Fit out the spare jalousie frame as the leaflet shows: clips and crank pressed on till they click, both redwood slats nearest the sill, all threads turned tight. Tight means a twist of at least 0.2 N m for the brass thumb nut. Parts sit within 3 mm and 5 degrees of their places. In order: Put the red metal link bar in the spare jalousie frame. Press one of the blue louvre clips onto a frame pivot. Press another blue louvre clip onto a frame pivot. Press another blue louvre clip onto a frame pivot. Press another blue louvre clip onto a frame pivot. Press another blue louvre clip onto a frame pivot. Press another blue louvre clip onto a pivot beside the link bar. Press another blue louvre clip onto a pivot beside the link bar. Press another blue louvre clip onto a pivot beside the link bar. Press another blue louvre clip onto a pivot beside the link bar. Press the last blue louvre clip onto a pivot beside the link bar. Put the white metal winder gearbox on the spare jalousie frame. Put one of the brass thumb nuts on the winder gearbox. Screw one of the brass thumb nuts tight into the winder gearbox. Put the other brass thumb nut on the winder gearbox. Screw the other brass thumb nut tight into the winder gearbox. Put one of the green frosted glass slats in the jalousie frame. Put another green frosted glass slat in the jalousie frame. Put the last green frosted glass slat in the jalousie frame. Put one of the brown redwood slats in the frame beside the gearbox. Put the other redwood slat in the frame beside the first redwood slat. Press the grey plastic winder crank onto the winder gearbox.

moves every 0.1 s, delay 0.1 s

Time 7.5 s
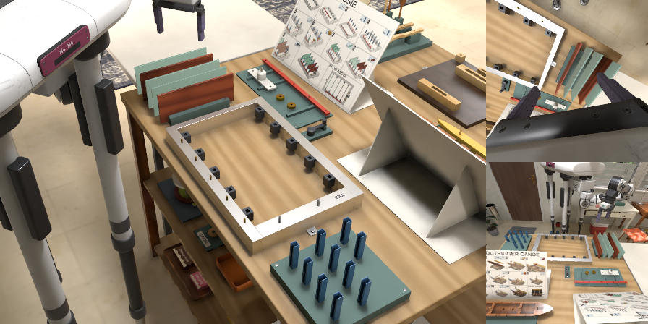C541 R455680586500600500406500535110e372648608

hold
B500502497
B500506488
B501512475
B502519463
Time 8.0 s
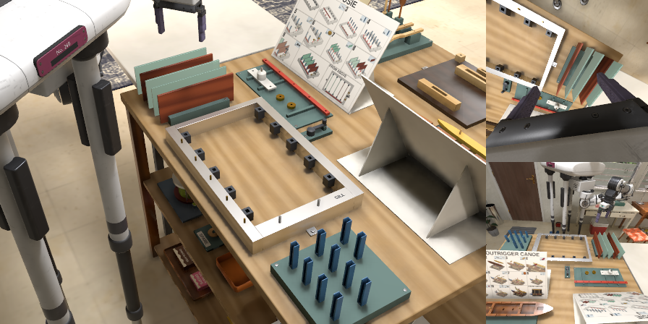C541 R456680585500600500407500537110e373648609

B503524452
B504529442
B504533434
B505536429
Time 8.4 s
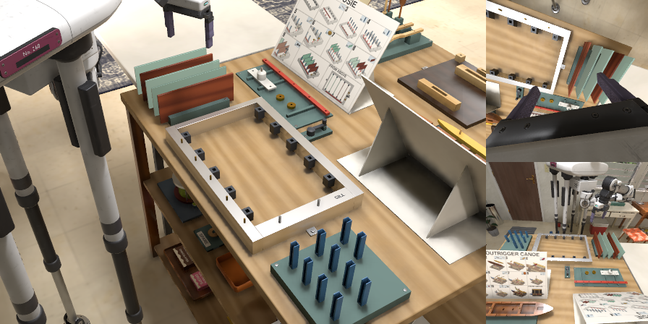C541 R463680577500600500413500550110e383648613

B505537425
B505538423
B505538424
B505536427
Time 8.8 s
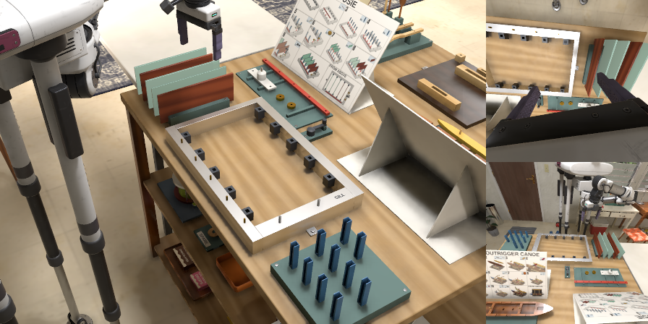C541 R471680564500600500427500568110e400648616

B505534432
B504530439
B503526447
B502521457
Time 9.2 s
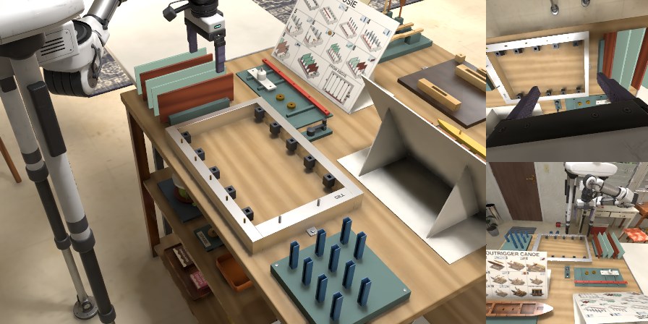C541 R475680552500600500441500581110e416648616

B502515469
B501509482
hold
hold
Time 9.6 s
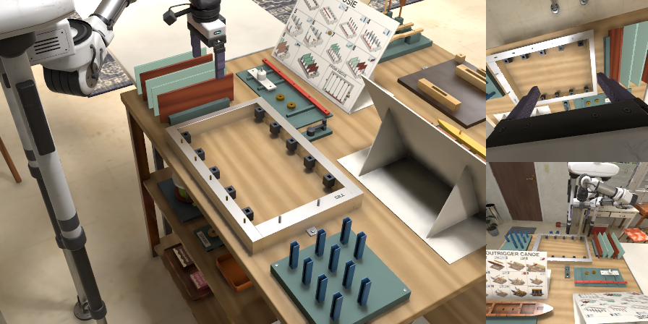C541 R476680546500600500448500585110e424648615

hold
hold
hold
hold
R508507511500494500495
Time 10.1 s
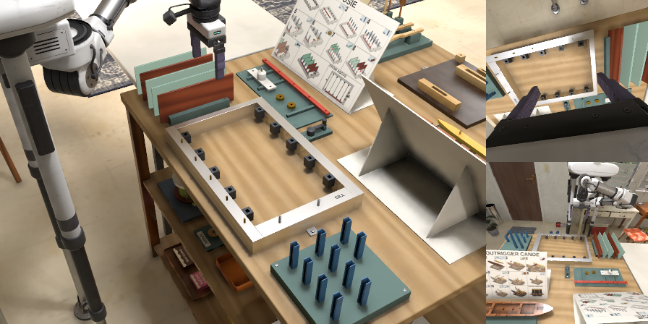C541 R476680546500600500448500585110e424648615

R518516523500488500487e490504505
R526523533500482500500e482494504
R531527539500478500479e485495503
R533529543500476500500e492504504
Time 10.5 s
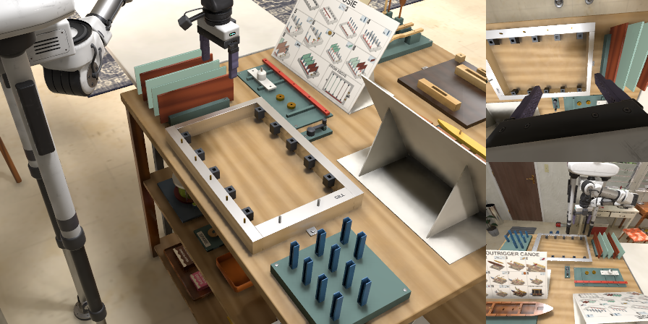C541 R484687557499600500432500573094e420648616

R534530545500476500492
R534530545501475499500
R534530544501475499492
R535530543501476499500
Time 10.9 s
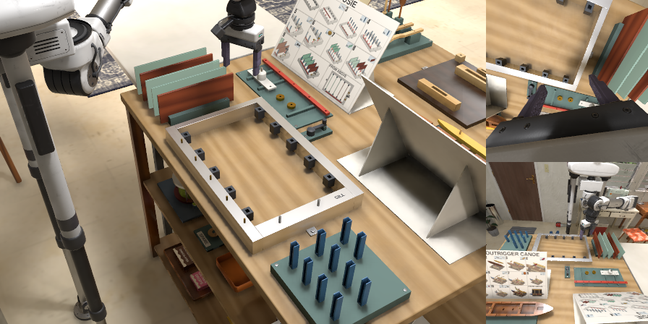C541 R497700576499600500411500545074e419651618

R535531544501476500492
R535531544500476500500
R534530544500475499492
R534530544501475499500
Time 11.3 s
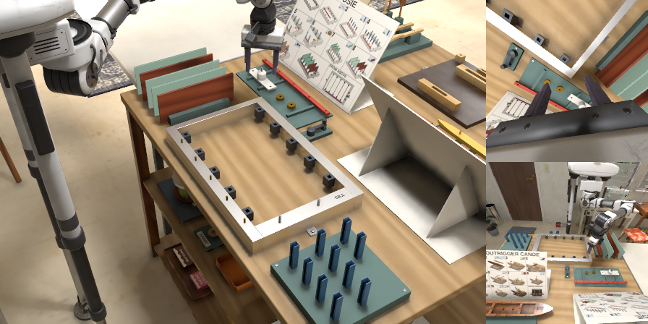C541 R511713595499600499401499511058e424657617

R535531544501476499492
R536531543501476499500
R534530543501476500494
R532528540501478500500
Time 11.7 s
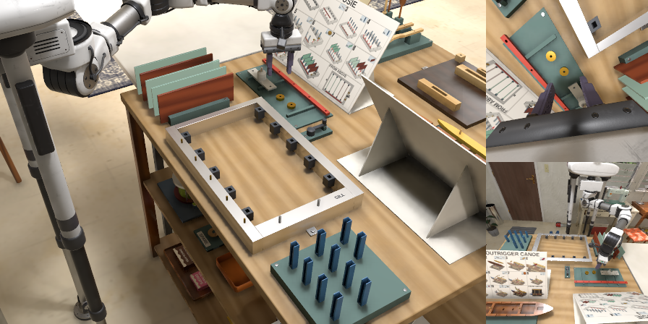C541 R525726614499600499403499476043e434665615

R528525535501480499497
R522519526501485499500
R515513518501489499500
R509508509
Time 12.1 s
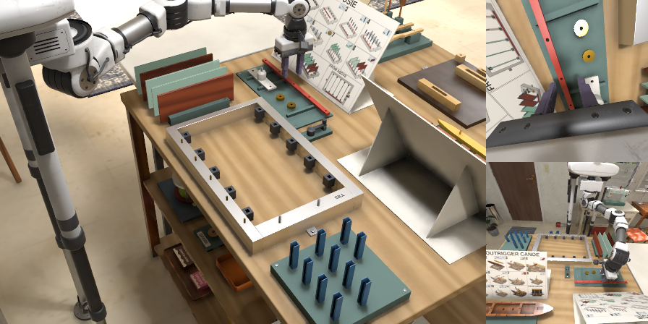C541 R535735628499600499412499452040e447672608

R504505503
R502503500
hold
R500500500
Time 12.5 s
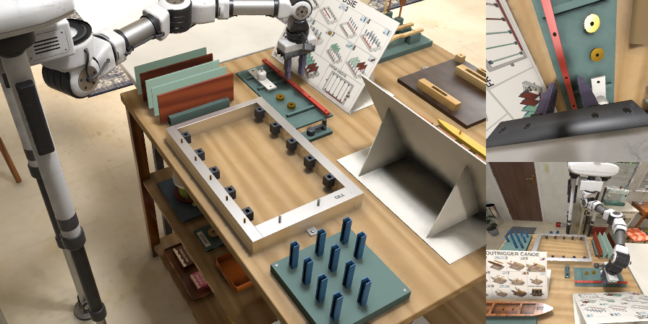C541 R537737629500600500414500449040e450674606

hold
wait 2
R501510500500499500497
R501520501500499500488
R500524501
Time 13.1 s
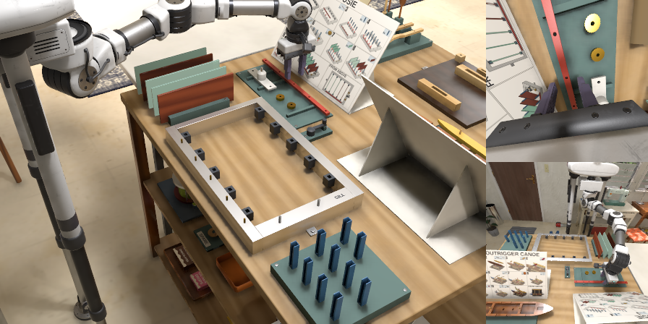C541 R537738629500600500414500449040e450675606

R500520500
R500511500
R500504500
hold
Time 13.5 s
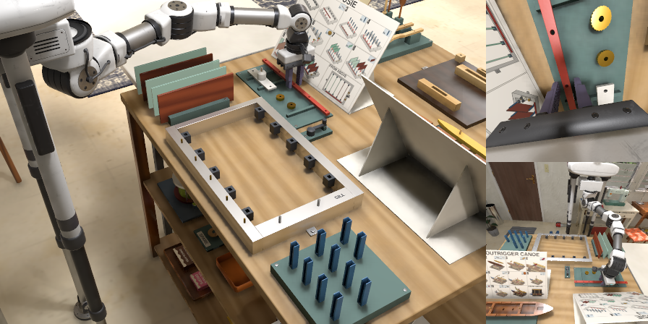C541 R537746630500600500414500448028e451679605

R500500500500500500472
hold
hold
hold
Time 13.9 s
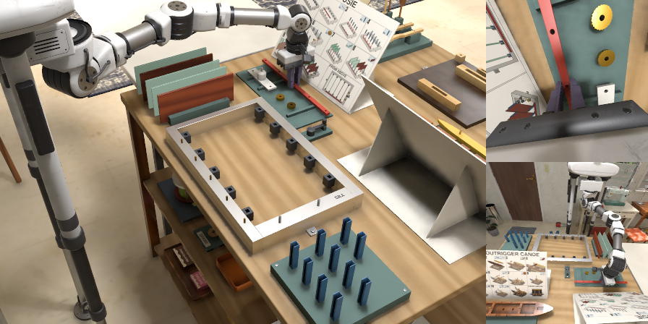C541 R537746630500600500414500448014e451679605

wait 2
R500484499
R499467498
R495451492
R490447482
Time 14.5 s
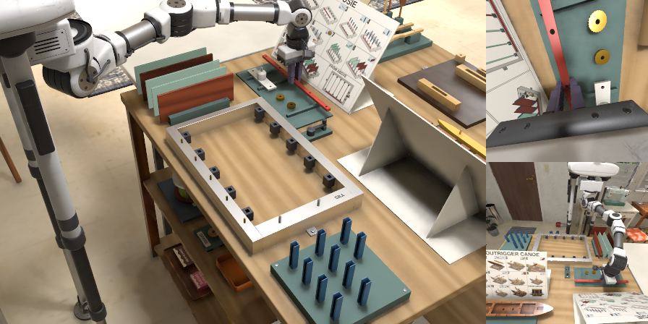C541 R537740629500600500414500448014e450675606

R483455466
R476470454
R472485446
R470494443
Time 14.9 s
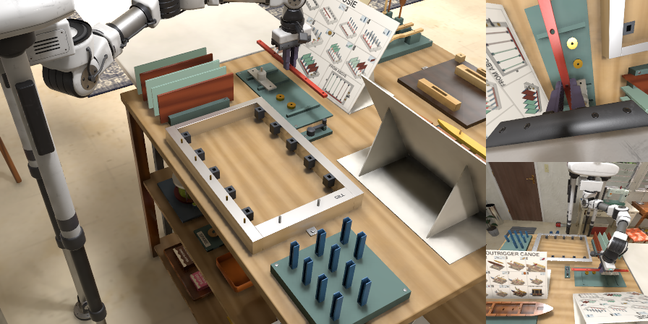C541 R530722616500600501414501448014e441664611

R470499442
R470499442
R470499442
R470499442
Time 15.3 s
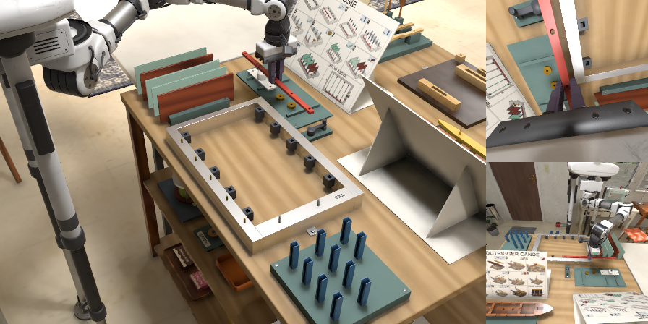C541 R519721592500600501414500448014e432660615

R470499441
R470499441
R470499442
R470499442
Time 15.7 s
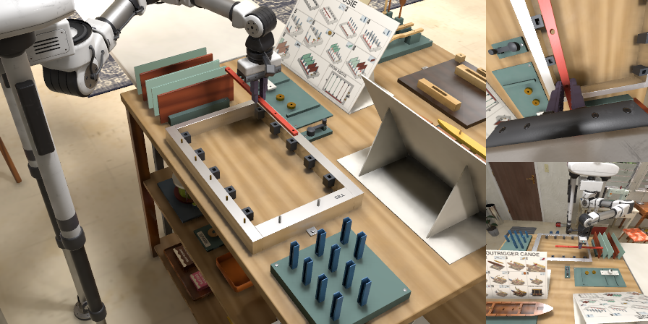C541 R506720567500600501414500448014e431656615

R470499441499500500500
R470500442
R470500442
R470499442
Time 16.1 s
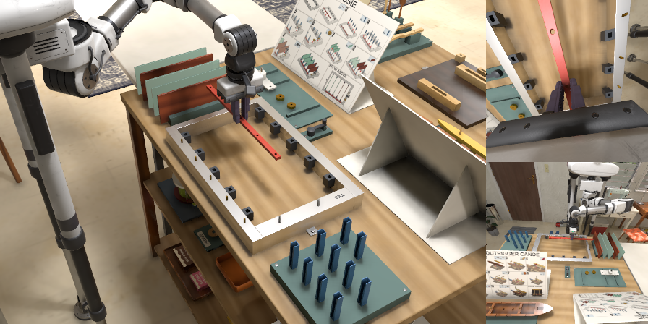C541 R494720543500600501415500448014e437653611

R471499442
R471502444
R475514453
R482526465
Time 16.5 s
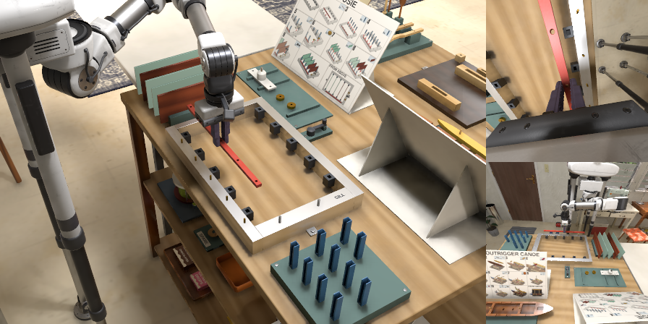C541 R482721519500600501415500448014e449649601

R490529480
R496524492
R499515498
R500507500
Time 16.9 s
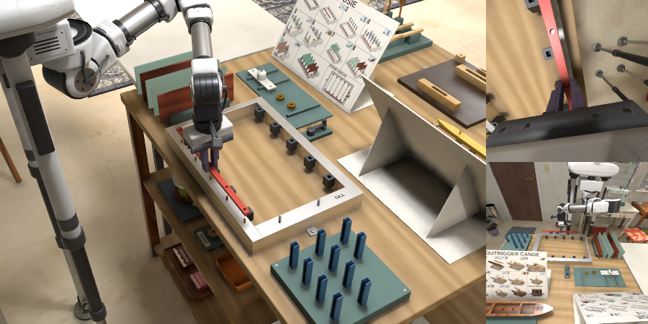C541 R477731509499600500415500448014e458652594

R500503500
hold
hold
hold
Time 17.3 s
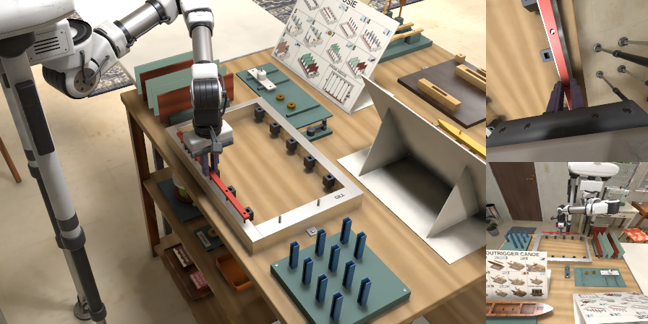C541 R477734508500600500414500448014e459653593

hold
R500500501
R500502501
R500504501
R500505500
R500505500
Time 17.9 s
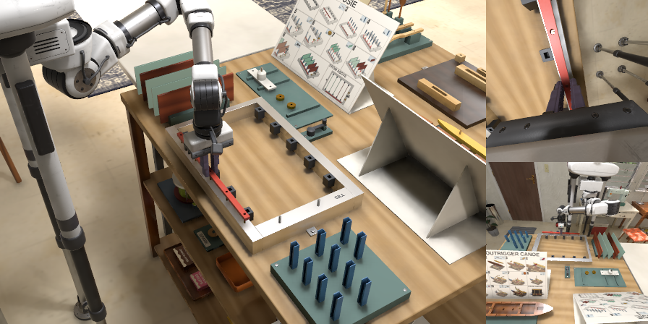C541 R477735509500600500414500448014e459654594

R500505500
R500505500
R500506500
R500506500
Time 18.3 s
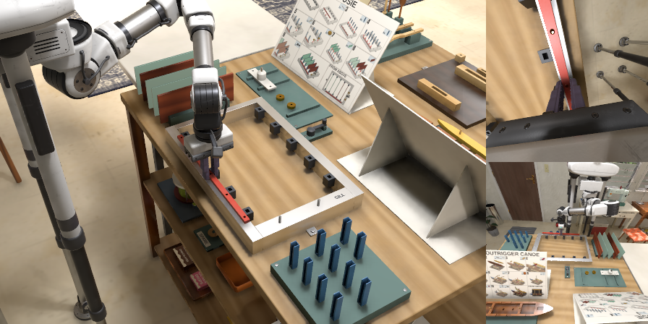C541 R477737509500600500414500448014e460655593

R500505500
R500505500
R500505500
R500504500
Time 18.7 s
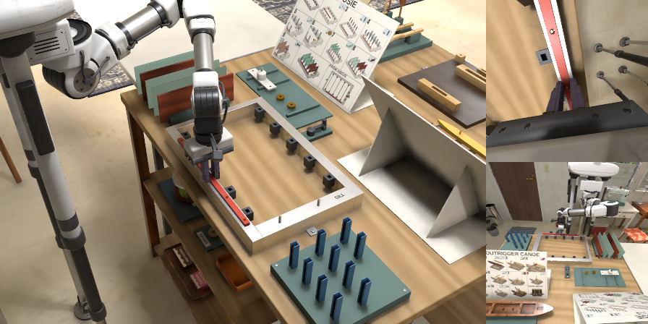C541 R477739509500600500414500448014e460656593

R500500500
hold
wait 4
R500500500500500500510
hold
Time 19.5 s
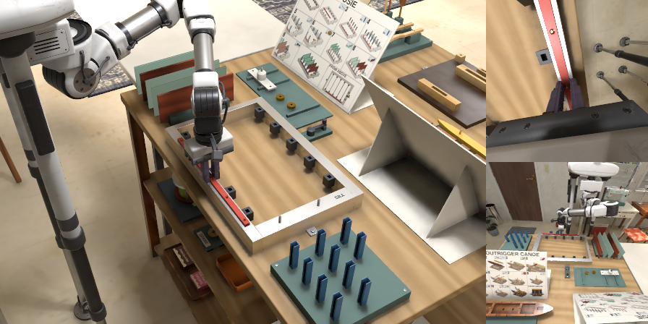C541 R478739509500600500414500448014e460656593

hold
hold
R500495500
R500482500
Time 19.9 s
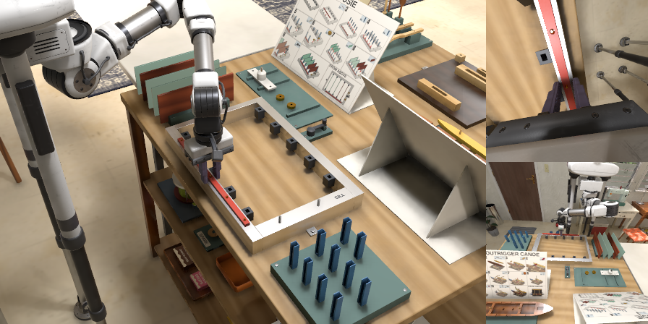C541 R477739509499600500415500448024e460656593

R506471505
R519469516
R532474527500500500505
R541481534
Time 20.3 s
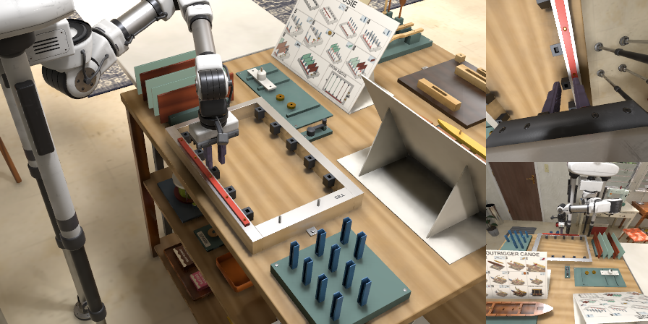C541 R483728513500600500414500448024e456651596

R544486537500500500507
R545487537
R545487537500500500503
R545487538
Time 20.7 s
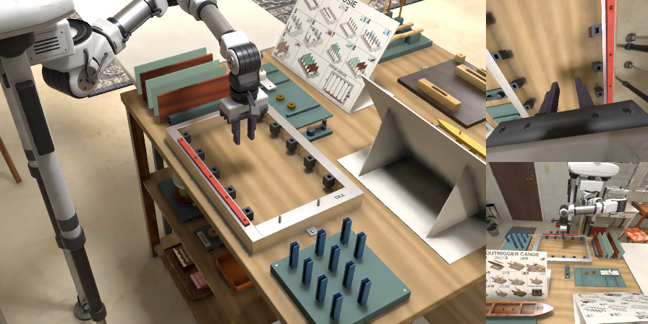C541 R501721529499600499414499448034e450651601

R543488536501500500500
R538489532
R532491526
R524494520
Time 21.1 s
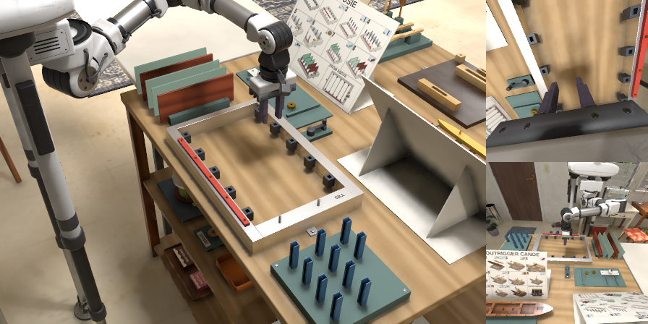C541 R517716544499600500414499448034e450652602

R516496513500500499503
R507498506
hold
R500500500
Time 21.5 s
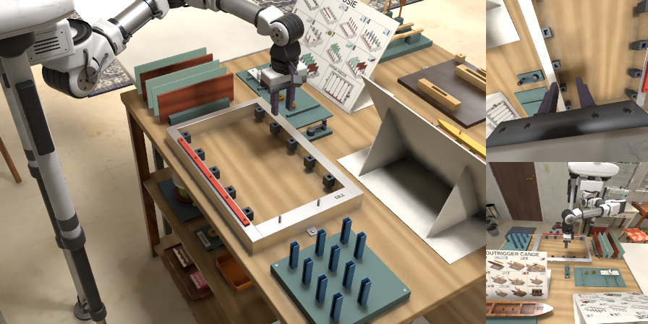C541 R523715549500600500414499448034e451653601

hold
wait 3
B499497500
B499492500
B498487500
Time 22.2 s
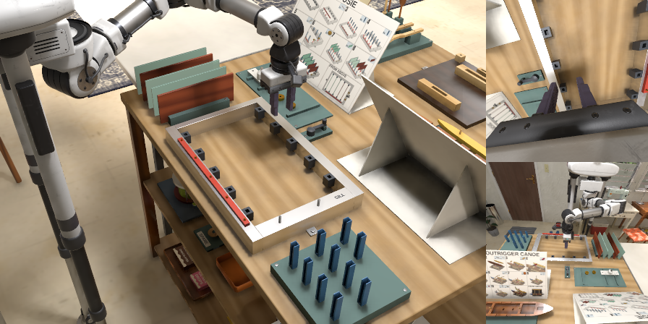C541 R523715549500600500414500448037e451653601

B497483500
B496479500
B496475500
B495471499
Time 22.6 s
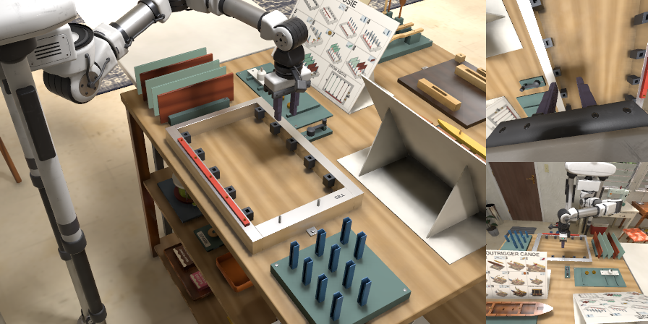C541 R525715542500600500414500448037e453653595

B494468499
B494465500
B494462500
B493460500
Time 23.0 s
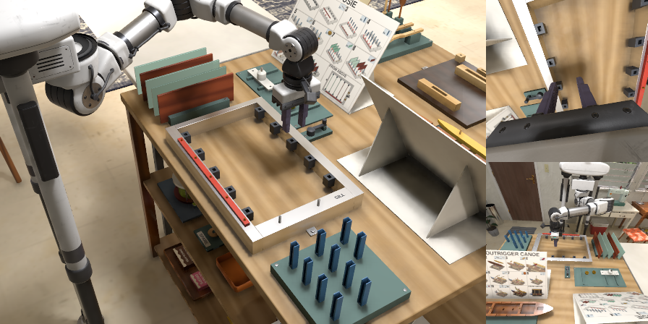C541 R530715529500600500414500448037e458653582

B492458499
B492456499
B492455499
B493455500
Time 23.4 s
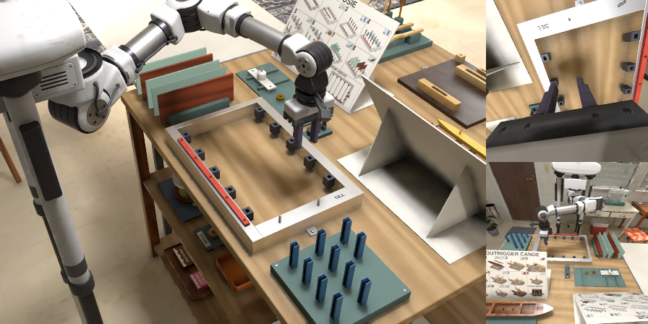C541 R537715512500600500414500449037e465653565

B493455500
B492456500
B492457499
B492458499
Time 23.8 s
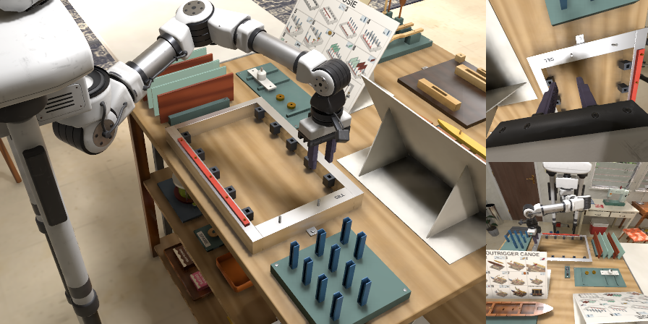C541 R544715494500600500414500449037e472653547

B493460500
B494462500
B494465500
B494468499
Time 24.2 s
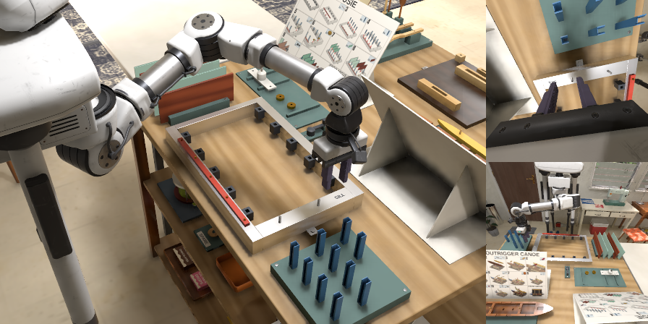C541 R550715477500600500414500449037e478653530

B495472500
B496475500
B497479500
B497483499
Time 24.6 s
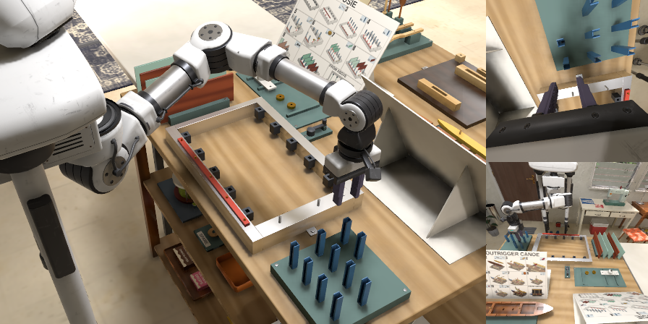C541 R555715465500600500414500449037e482653519

B498488500
B498493500
hold
hold
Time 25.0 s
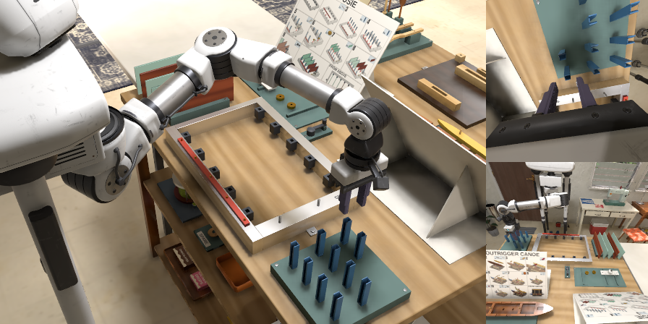C541 R557715460500600500414500449037e485653513

hold
hold
hold
R499496503
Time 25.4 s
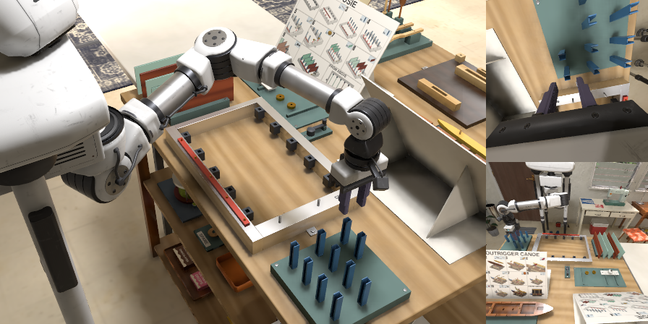C541 R557715460500600500414500449037e484653513

R498497506
R498515505
R499535502
R500541500
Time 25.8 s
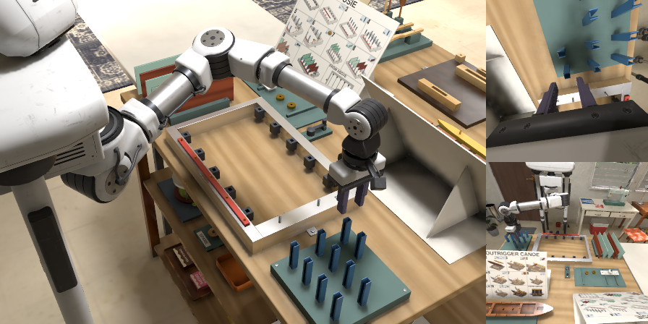C541 R556718462500600500414500449037e483653514

R500535500
R500527500
R499521500
R500514500
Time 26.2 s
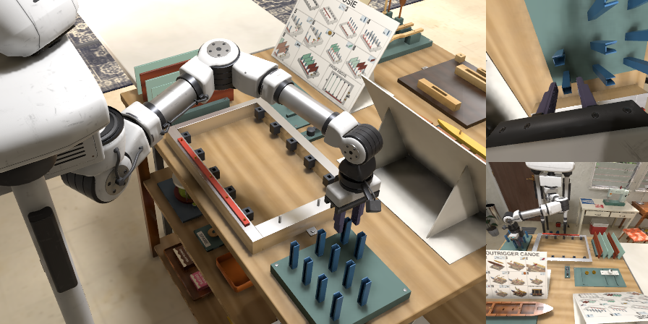C541 R556732462500600500414500449037e485661515

R500508500
hold
hold
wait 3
R500500500500500500463
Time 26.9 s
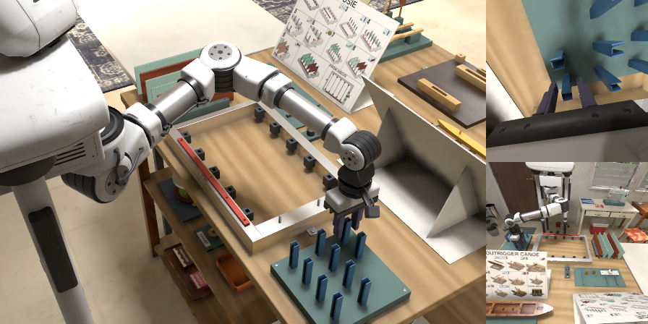C541 R556735462500600500414500449037e485663515

hold
hold
hold
hold
hold
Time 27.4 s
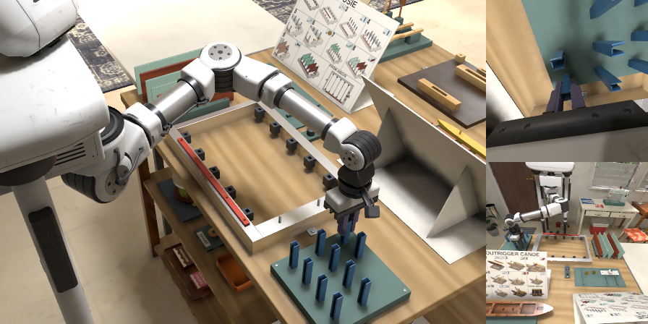C541 R556735462500600500414500449014e485663515

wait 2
R500493500
R500481500
R498467505
R495457514
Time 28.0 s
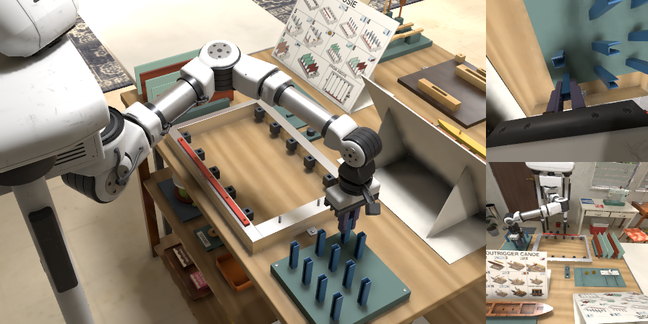C541 R556732462500600500414500449013e485661515

R490462529
R483479547
R478494560
R477499564
